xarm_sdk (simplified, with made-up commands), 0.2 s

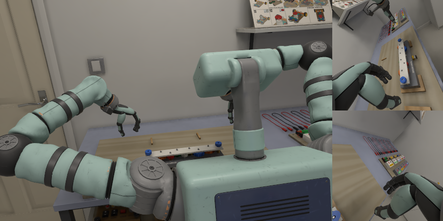R 438 -128 1033, 0 0 -100, 18 -98 0, 39, tips 12 13 105, 20 66 105, 6 65 105. L 443 279 1033, 0 0 -100, -54 84 0, 40, tips 13 -13 104, 20 -65 105, 5 -66 105. Base. Camera -299 228 1382, 93 -11 -36, -14 -99 -6
right.set_servo_cartesian([437.6, -128.3, 1033.3, -179.9, 0.0, 10.2])
right.set_gripper_position(416)
right.move_thumb(12.0, 13.4, 104.9)
right.move_index(20.4, 65.5, 105.3)
right.move_middle(5.8, 65.4, 105.3)
left.set_servo_cartesian([443.0, 279.4, 1032.9, -179.9, -0.1, -147.1])
left.set_gripper_position(422)
left.move_thumb(12.6, -12.9, 104.3)
left.move_index(20.0, -65.4, 105.2)
left.move_middle(5.3, -65.7, 105.1)
base.move(0.0, 0.0, 0.0)

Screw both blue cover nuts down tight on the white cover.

finish()
